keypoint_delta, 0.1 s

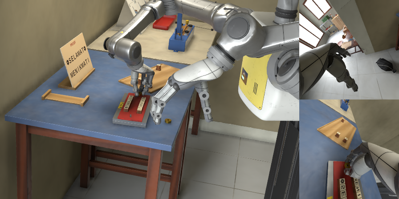R 28 772 1850, 0 100 0, 62 0 78, 16, tips 16 34 134, 26 67 135, 7 65 134, -11 46 60. L 118 482 1038, 0 100 0, 99 0 16, 104, tips 9 10 133, 25 -112 135, 6 -113 135, -11 -113 131. Base. Camera 815, 3 40 92, 100 -9 0

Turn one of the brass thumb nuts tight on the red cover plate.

R500500501503500520497500480t501517495i498491497m499496499r500500500 L500500500500500501500500501 B500500500
